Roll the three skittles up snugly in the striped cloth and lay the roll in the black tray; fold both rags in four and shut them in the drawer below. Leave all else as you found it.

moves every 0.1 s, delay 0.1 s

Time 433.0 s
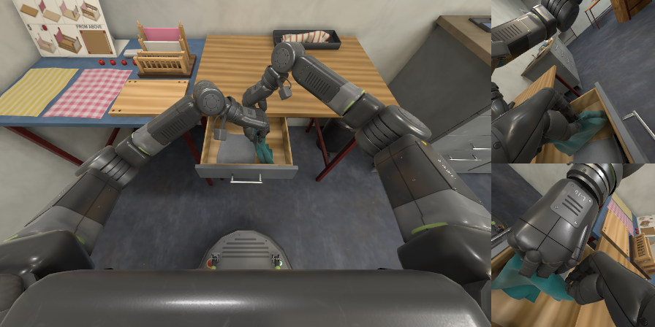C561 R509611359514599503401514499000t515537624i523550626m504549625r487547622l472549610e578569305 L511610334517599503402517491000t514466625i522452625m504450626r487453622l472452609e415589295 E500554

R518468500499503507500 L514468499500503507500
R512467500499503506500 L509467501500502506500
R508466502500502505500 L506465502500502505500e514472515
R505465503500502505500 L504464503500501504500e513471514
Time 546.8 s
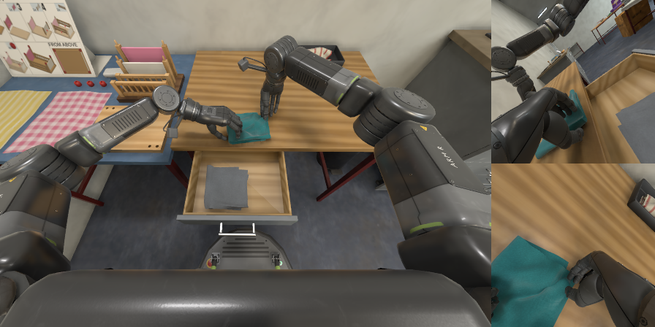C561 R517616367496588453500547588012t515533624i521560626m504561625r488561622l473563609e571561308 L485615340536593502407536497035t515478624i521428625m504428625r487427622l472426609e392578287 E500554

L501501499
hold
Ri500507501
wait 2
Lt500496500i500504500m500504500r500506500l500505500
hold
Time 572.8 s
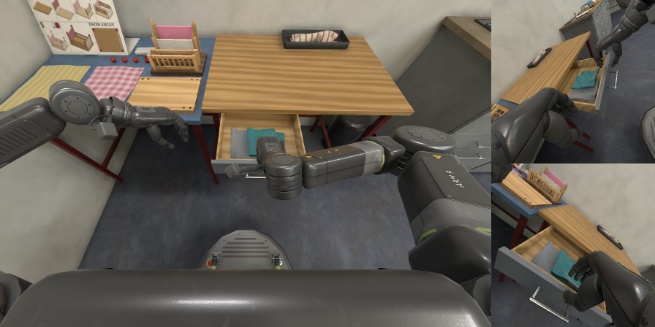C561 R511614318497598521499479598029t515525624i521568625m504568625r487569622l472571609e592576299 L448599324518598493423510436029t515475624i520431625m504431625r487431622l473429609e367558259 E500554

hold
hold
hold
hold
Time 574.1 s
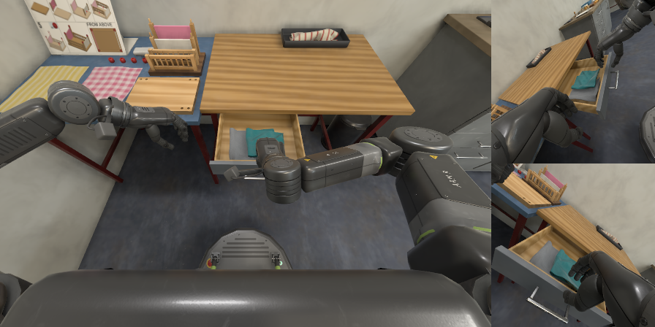C561 R510615316497597523499477597029t515525624i521568625m504568625r487569622l472571609e590576297 L447599323518598492423509436029t515475624i520431625m504431625r487431622l473429609e366558257 E500554

R500508485509501500500
R500509485510501501500
R500510486510501501500
R499510486510500500500
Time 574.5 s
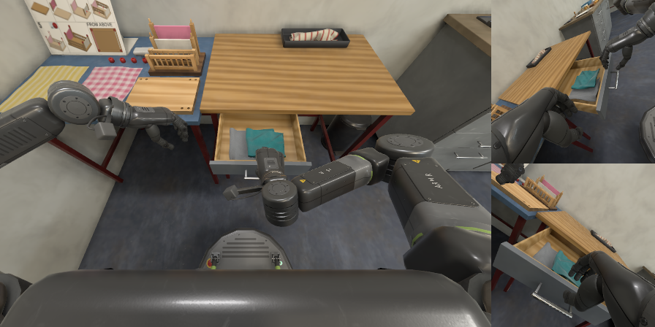C561 R510618312497594535500465594029t515525624i521568625m504568625r487569622l472571609e587581297 L447599323518598492423509436029t515475624i520431625m504431625r487431622l473429609e366558257 E500554

R499510488510500500500
R500510490510500500500
R500511491510500501500e496524487
R500511492510500500500e502533477
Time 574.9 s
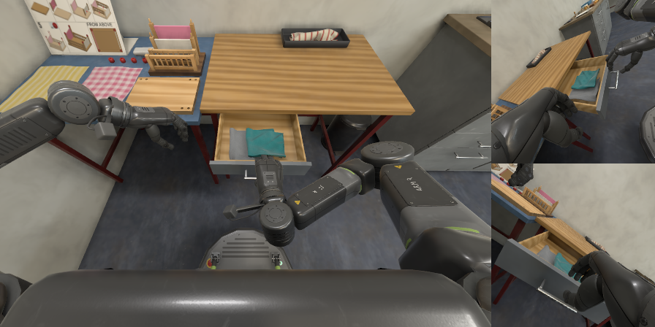C561 R510622308497588547500453588028t515525624i521568625m504568625r487569622l472571609e583587296 L447599323518598492423509436029t515475624i520431625m504431625r487431622l473429609e366558257 E500554

R501512491511501500500e502533475
R501511492511501500500e499523481
R500511493511500500500e498517486
R499512494510500500500e498515487
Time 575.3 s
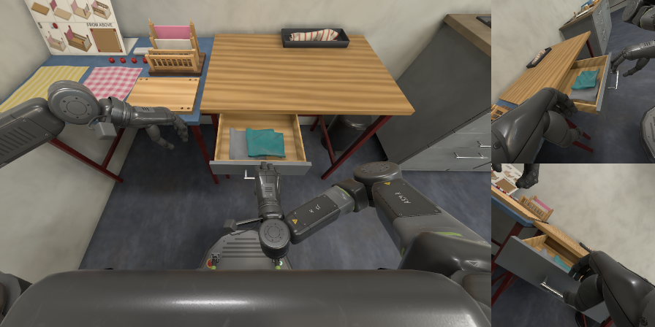C561 R509627306497581559501441581028t515525624i521568625m504568625r487569622l472571609e583598288 L447599323518598492423509436029t515475624i520431625m504431625r487431622l473429609e365558257 E500554

R500513495510500500500e499514487
R500514496510500500500e499514487
R500515499508500500500e503514485
R500516503506500501500e505513483
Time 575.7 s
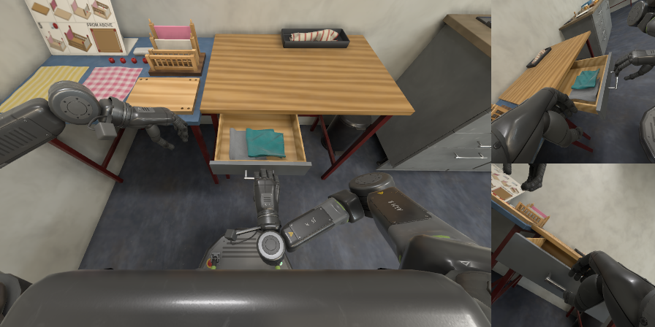C561 R509632304497572569500431572028t515525624i521568625m504568625r487569622l472571609e583603283 L447600323518598492423509436029t515475624i520431625m504431625r487431622l473429609e366558257 E500554

R501516510e508510483
R501515514e509508485
R501511514e508506489
R501508509e505504492
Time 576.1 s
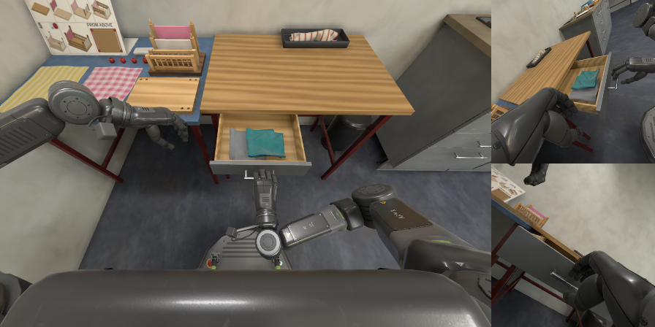C561 R509638308497569572501428569028t515525624i521568625m504568625r487569622l472571609e585608277 L447599323518598492423509436029t515475624i520431625m504431625r487431622l473429609e366558257 E500554

R501504505e503502495
hold
hold
hold
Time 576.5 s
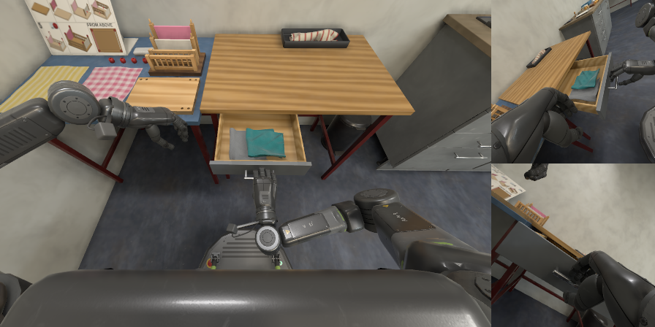C561 R509639310497569572501428569028t515525624i521568625m504568625r487569622l472571609e586609274 L447599323518598492423509436029t515475624i520431625m504431625r487431622l473429609e366558257 E500554

Rt500504500i500495500m500496500r500494500l500495500
hold
Ri500495500m500496500r500494500l500495500
Rt500503501i500494500m500496501r500494500l500494500
Rt500503501i500495500m500496501r500494500l500494500
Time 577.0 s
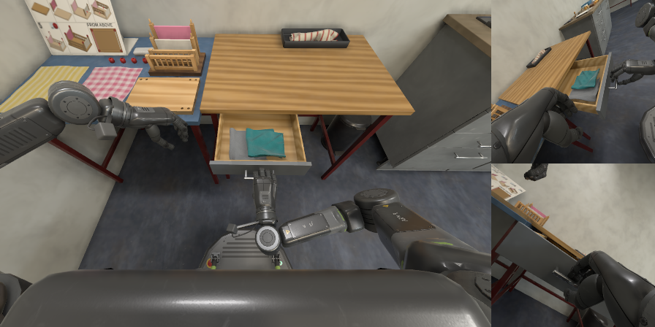C561 R509639310497569572501428569020t515528624i521563626m504564625r487562622l472565609e586609274 L447599323518598492423509436029t515475624i520431625m504431625r487431622l473429609e366558257 E500554

Rt500504500i500494500m500495500r500494500l500494500
Rt500506500i500494500m500494500r500494500l500494500
Rt500506500i500494500m500494500r500499499l500494500
Rt500505500i500499500m500494500l500495500
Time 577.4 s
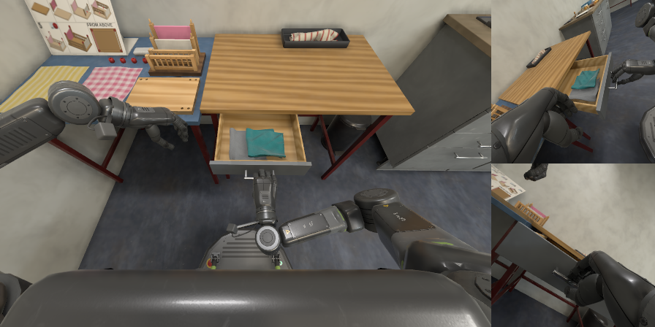C561 R509639310497569572501428569008t515534625i521557626m504557626r487557623l472557609e586609274 L447599323518598492423509436029t515475624i520431625m504431625r487431622l473429609e366558257 E500554

Rt500502499i500498499r500498499l500496500
Rt501512496i499490497m500497498r501497499l500496500
Rt502523490i499484494m501495496r501496499l501497499
R501500499500500500500t503531485i498481491m501493495r501495498l501496499
Rt503530486i498482492
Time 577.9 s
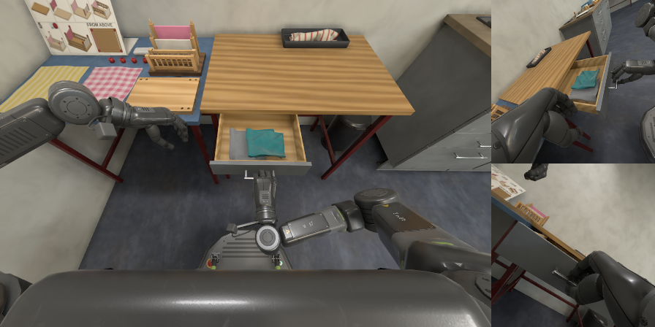C561 R509639311497569572501428569003t515536624i522555626m504554625r488556622l472554610e586609274 L447600323518598492423509436029t515475624i520431625m504431625r487431622l473429609e366558257 E500554

Rt503530486
R500499498
Ri498482492
hold
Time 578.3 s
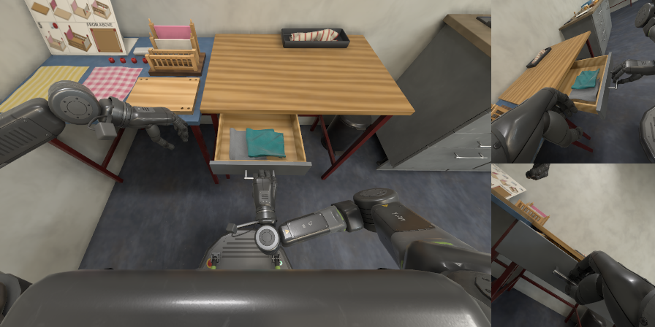C561 R509639311499569572500428569002t516537624i521554626m504553625r488556622l472554610e586609274 L447600323518598492423509436029t515475624i520431625m504431625r487431622l473429609e366558257 E500554

R501499498
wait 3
R501499502
R501499506e505501496
R501499514e507502493
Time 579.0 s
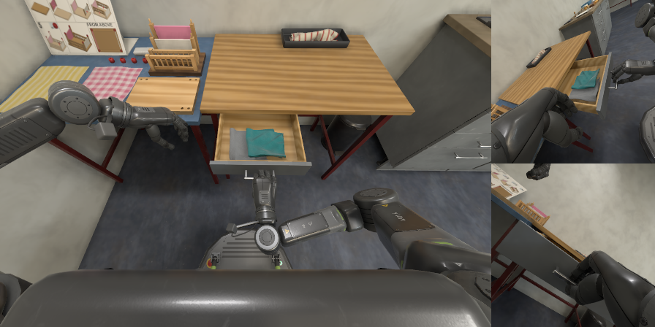C561 R509640311498569572499428569001t515537624i518553625m504553624r488555621l472553610e586609275 L447599323518598492423509436029t515475624i520431625m504431625r487431622l473429609e366558257 E500554

R501498520i501485493m500496499r500498500l501496499
R501498527i501488494m500499500r500499500
R501498531
R502498533i502490496m500501501r500498499
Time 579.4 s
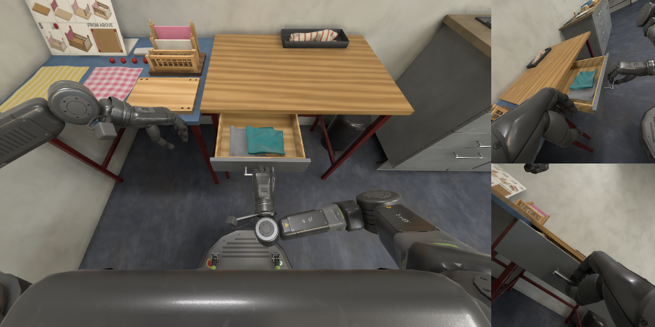C561 R509639317499569572499428569000t515536624i518549623m504549623r488552621l472551609e587609274 L447599324518598493423509436029t515475624i520431625m504431625r487431622l473429609e366558258 E500554

R502498532l500498499
R501498532i501490496m500497498e502490512
R501498532i500491496e501490512
R501498532t502531486m500497498e500490512
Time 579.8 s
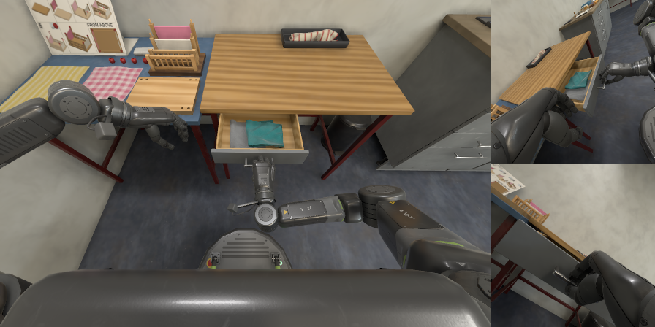C561 R509639327499570572499428570000t516536624i521549624m504549623r488551620l472551609e587607277 L447599324518598493423509436029t515475624i520431625m504431625r487431622l473429609e366558257 E500554

R501498532i499492497
R501498532
R501498532
R501498532
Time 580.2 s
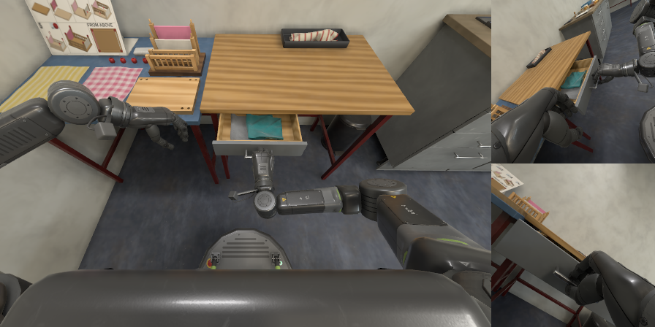C561 R509640336499569572499428569000t515536624i521549624m504548622r488551620l472551609e587604280 L447599324518598493423509436029t515475624i520431625m504431625r487431622l473429609e366558257 E500554

R501498531
R501498532e497491511
R500498532
R500498532
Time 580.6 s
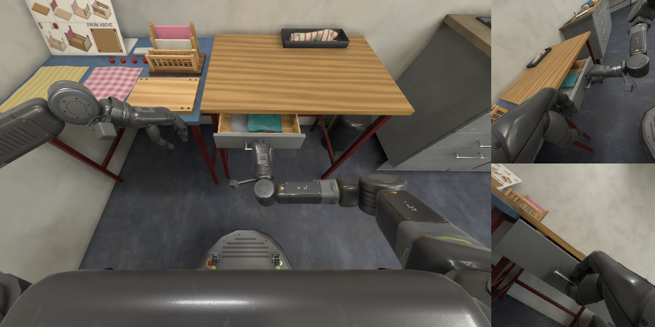C561 R509640346499569572499428569000t515536624i521549624m504548622r488551620l472551609e586602283 L447599324518598492423509436029t515475624i520431625m504431625r487431622l473429609e365558257 E500554

R501498531i499492496
R501498531t503531486
R500498531
R500497531i500493497e494492510
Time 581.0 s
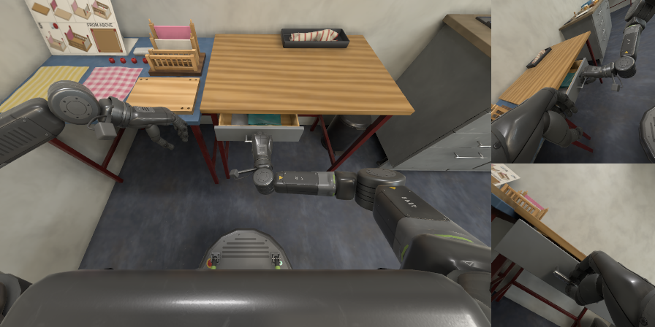C561 R509640356499569572499428569000t515536624i520549624m504548622r488551620l472551609e584600286 L447599324518598492423509436029t515475624i520431625m504431625r487431622l473429609e366558257 E500554

R501497530e494491511
R500497529r500499500
R500497526i499494498
R500497520
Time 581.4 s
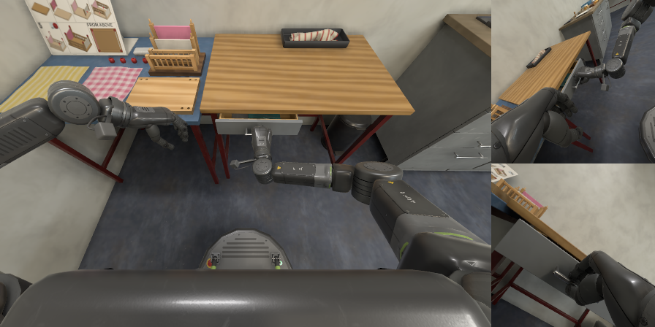C561 R509640365499569572499428569000t515536624i521549624m504548622r488551620l472551609e582598289 L447599323518598492423509436029t515475624i520431625m504431625r487431622l473429609e366558257 E500554

R500497515t504531486r500498499
Ri499493497
R500497508
hold
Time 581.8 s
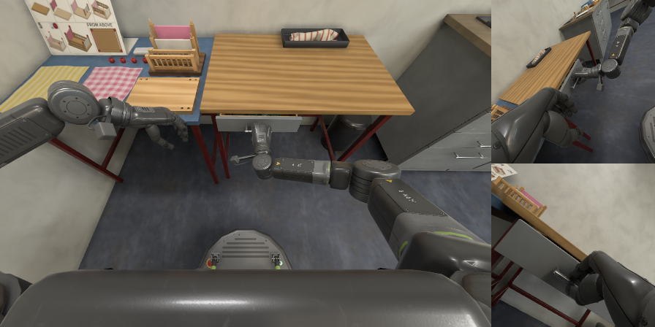C561 R509640368499569572499428569000t515536624i521549625m504548622r488550620l471551609e580597290 L447599323518598492423509436029t515475624i520431625m504431625r487431622l473429609e366558257 E500554

hold
hold
R500498506r501498499
R500498507
R500497509
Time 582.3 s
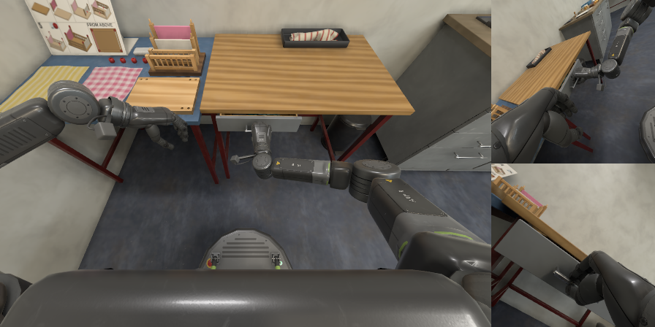C561 R509640369499569572499428569000t515536624i520549624m504548622r488550620l471551609e580597290 L447599323518598492423509436029t515475624i520431625m504431625r487431622l473429609e365558257 E500554

R500497510
R500497512
R500498512
R500498512
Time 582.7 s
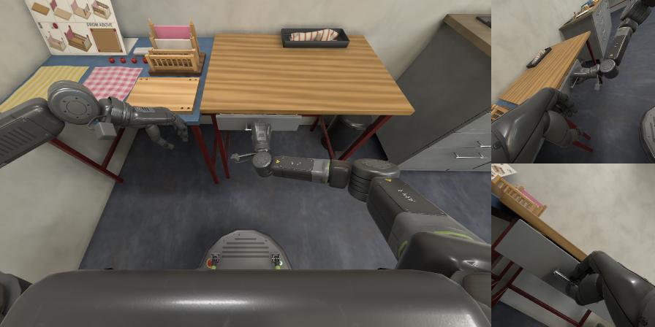C561 R509640371499569572499428569000t515536624i520549624m504548622r488550620l471551609e580597290 L447599323518598492423509436029t515475624i520431625m504431625r487431622l473429609e365558257 E500554

R500497512i500494497
R500497513
R500497513
R500497512i500495498
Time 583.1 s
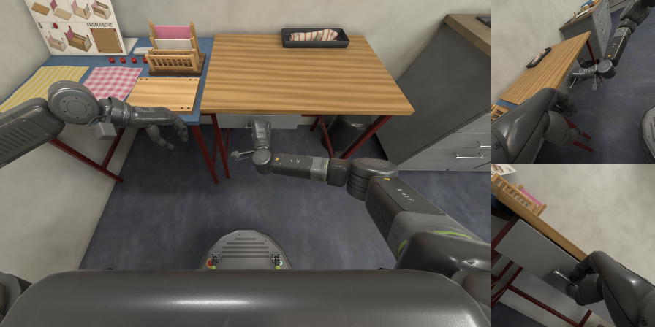C561 R510640373499569572499428569000t515536624i521549624m504548622r488550620l471551609e579597291 L447599323518598492423509436029t515475624i520431625m504431625r487431622l473429609e365558257 E500554

R500497510
R500497509l501498500
R500497508
hold
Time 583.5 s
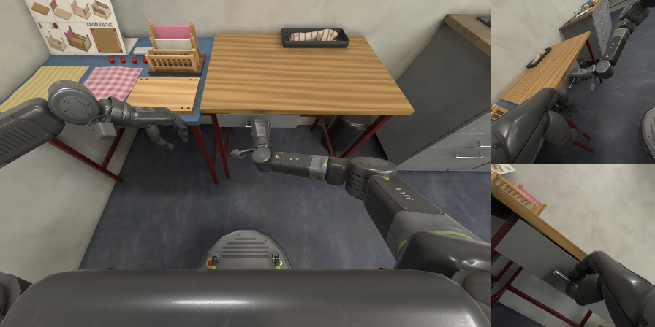C561 R510640375499569572499428569000t515536624i522549624m504548622r488550620l472551609e578597292 L447599323518598492423509436029t515475624i520431625m504431625r487431622l473429609e365558257 E500554

Ri499496499
Rt505531486
Ri499495498
Ri499494497l501497499
hold
R500498506i499495498r500497498
R500497507
R500497507
R500497508r500498499
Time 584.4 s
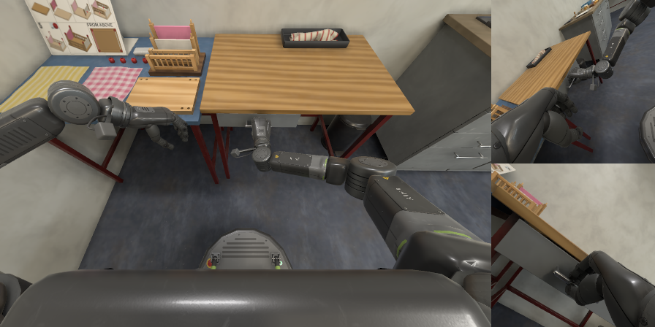C561 R510640376499569572499428569000t515536624i521549624m504548622r488550619l472551609e578596292 L447599324518598492423509436029t515475624i520431625m504431625r487431622l473429609e365558257 E500554

Rl502498500
R500497508t504531486i499487494r500501501l501499500
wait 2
R500498506t502517495i500495498m500499500r500499500l501500500
R501497504t500501500i500501500m500501500l500500501e501496503
R501498502t500500499i500502500m500502500r500501499l500501500
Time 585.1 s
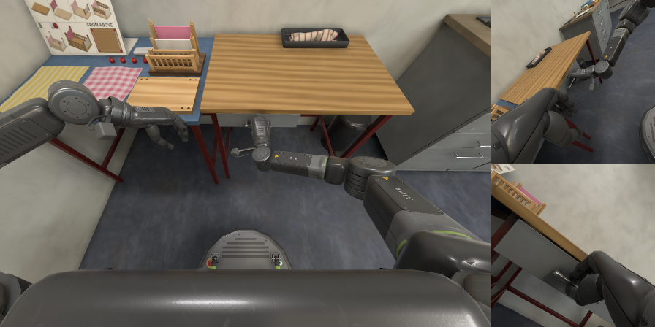C561 R510640376499569572500428569000t515534624i521547624m504547622r488550620l472552609e577597292 L447599323518598492423509436029t515475624i520431625m504431625r487431622l473429609e365558257 E500554

R501497499t500500499i500503500m500503500r500502500l500501500
R500498496t500500499i500504500m500503500r500503500l500500499
R500498495t501499500i500504501m500503501r500504500l499502500
R501498495t501493500i500513501m500512502r500508500l499512501
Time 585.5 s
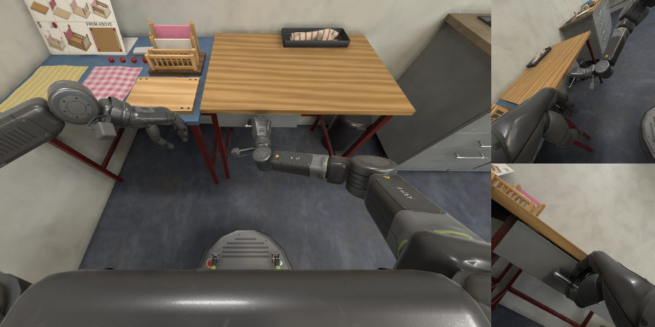C561 R509639375497569572501428569004t514532624i521551623m504551622r488552620l471553609e578596291 L447599323518598492423509436029t515475624i520431625m504431625r487431622l473429609e366558256 E500554

R501498495t501487500i500515501m500516502r500513501l502518500
R501499496t500491500i500515501m500513502l502516499
R501499497t500498500m500509501r500511501l501508499
R501499498l500503500
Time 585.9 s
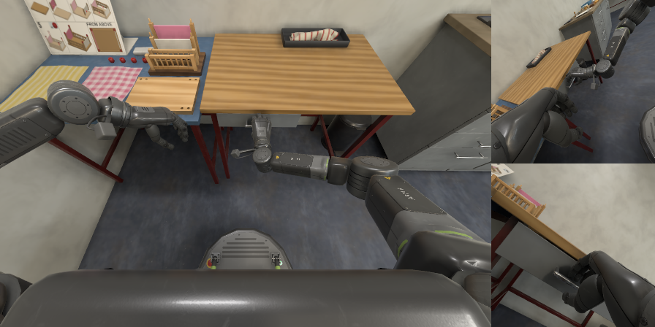C561 R509639374497569572501428569030t515521624i521567625m504566625r488565621l472571609e579596291 L447599323518598492423509436029t515475624i520431625m504431625r487431622l473429609e366558256 E500554

R501498497r500504501
R501497496
R501494494
R500490490
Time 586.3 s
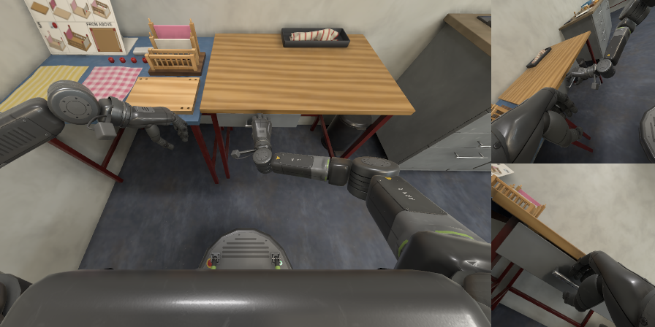C561 R510639373497569572501428569031t515524624i521569625m504569625r488570622l472572609e579596291 L447599323518598492423509436029t515475624i520431625m504431625r487431622l473429609e366558256 E500554

R500488487
R501487487
R501488488
R501490491
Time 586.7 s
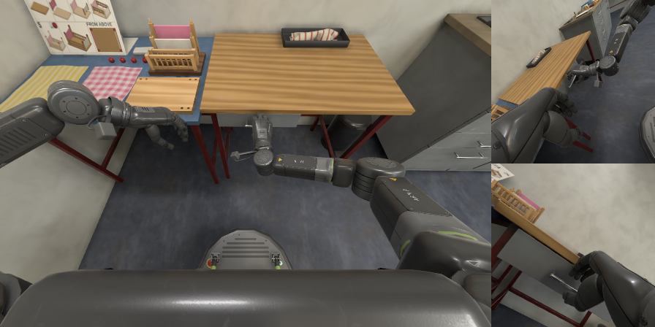C561 R510635369497569572501428569031t515524624i521569625m504569625r488570622l472572609e582596290 L447599323518598492423509436029t515475624i520431625m504431625r487431622l473429609e366558256 E500554

R500494493
hold
R501498498
hold
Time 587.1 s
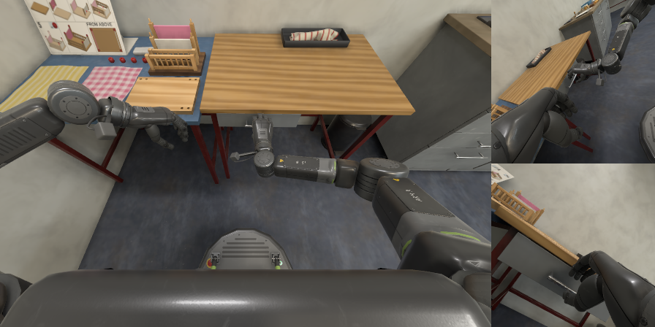C561 R509633367497569572501428569031t515524624i521569625m504569625r488570622l472572609e583595290 L447599323518598492423509436029t515475624i520431625m504431625r487431622l473429609e366558256 E500554

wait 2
R502496494t500497500i500504500m500503500r500503500l500503500e504496501 Lt500503500i501497500m500497500r500497500l500497500
R504492488t500491500i500509500m500509500r500509500l500508500 Lt500509500i501492500m500492500r500492500l500491500
R507487479t500486500i500514500m500514500r500512500l500512500 Lt500514500i500487500m500487500r500489500l500486500
R509484473t500483500i500516500m500517500r500513500l501513500 Lt500517500i500484500m500484500r501487500l500484499
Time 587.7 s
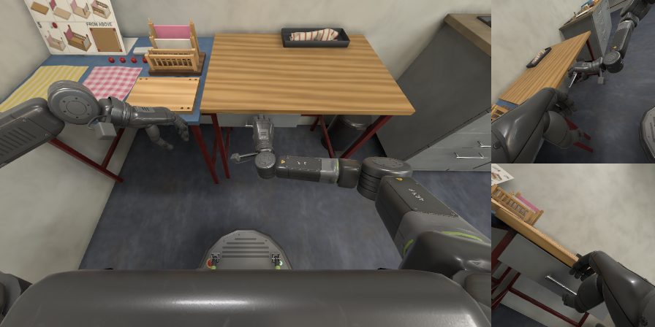C561 R510631364497569572501428569042t515518624i521576625m504575625r488576622l472578610e585594290 L447599323518598492423509436039t515480624i521426625m504426625r487426622l473423610e366558256 E500554

R512481470t500483500i500516500m500516500r500515500l501512498 Lt500518500i500483500m500483500r500485500l500485497
R514480472499499500500r500512500e521492493 Li500488500m500487500r500486500l500490497
R517480476496498500500l499506498e526486493 Lm500493500
R519481480493496500500e529481493
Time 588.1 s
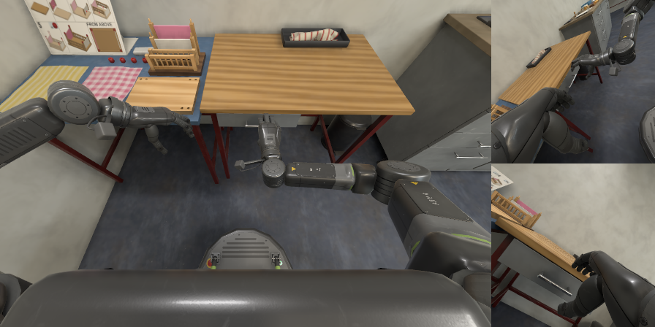C561 R515624353497570571500429570078t515500624i521593625m504593625r488593622l474589609e592593286 L447599323518598492423509436078t515499625i521407625m504407625r487408622l473406607e366558257 E500554

R520481482490494501500
R520481482489493501500
R522480483488493500500
R522482483488493500500
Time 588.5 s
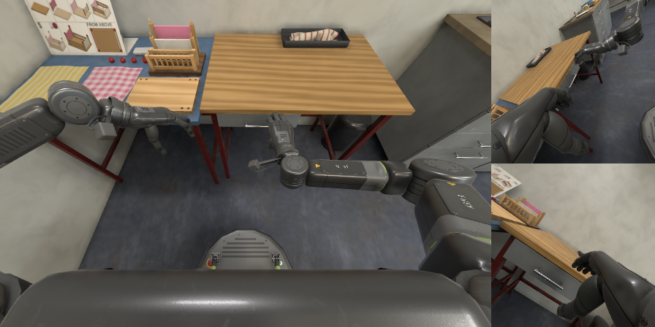C561 R522618346491578561495438578080t515499624i521594625m504594625r488594622l472595607e603585283 L447599323518598492423509436080t515501624i521406625m504406625r487406622l473405606e365558257 E500554

R523482485488494501500
R524482486488494501500
R526483487488493500500e530464480
R526483487488493500500
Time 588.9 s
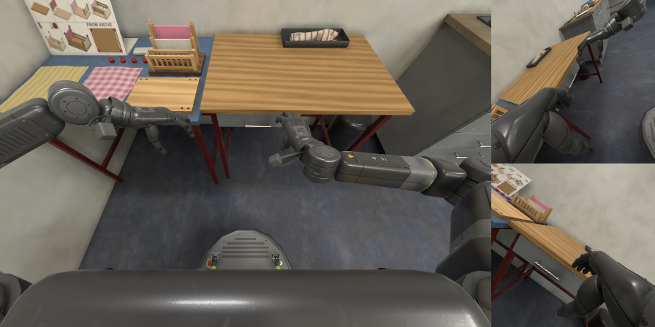C561 R530611340486587547488451587080t515499624i521594625m504594625r488594622l472595607e615575277 L447599323518598492423509436080t515501624i521406625m504406625r487406622l473405606e365558257 E500554

R527484488487493501500
R527485490488493501500
R526486493489494501500
R523489494491495500500
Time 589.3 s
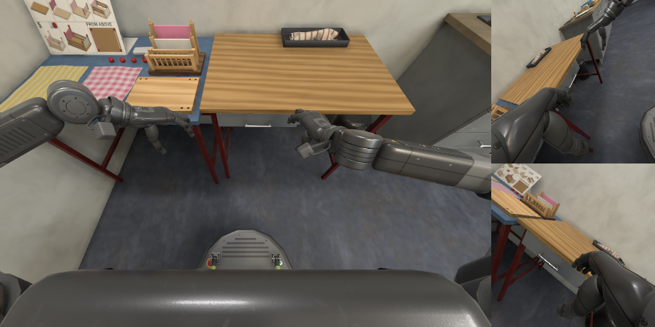C561 R540606335482593531480466592080t515499624i521594625m504594625r488594622l472595607e625561267 L447599323518598492423509436080t515501624i521406625m504406625r487406622l473405606e365558257 E500554

R518491497493496500500
R512494498495497500500
R506497499
R502499499
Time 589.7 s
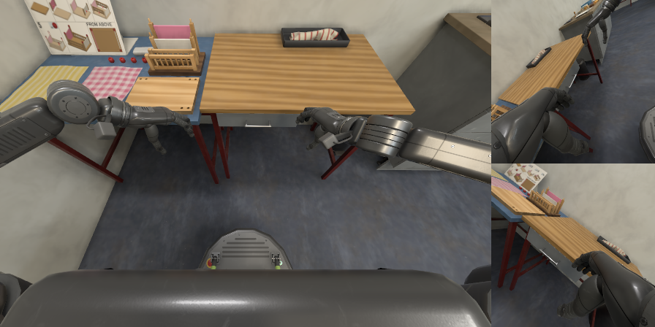C561 R546603334480596522475474593080t515499624i521594625m504594625r488594622l472595607e630555260 L447599323518598492423509436080t515501624i521406625m504406625r487406622l473405606e365558257 E500554

hold
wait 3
R499499500
L499499500
hold
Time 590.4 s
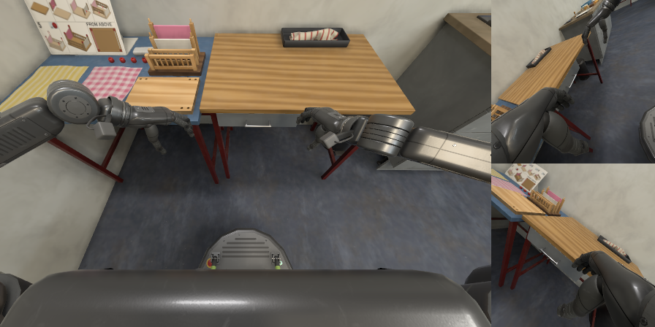C561 R546603334480596521475474593080t515499624i521594625m504594625r488594622l472595607e630555260 L447599323518598492423509436080t515501624i521406625m504406625r487406622l473405606e365558257 E500554

hold
hold
hold
hold
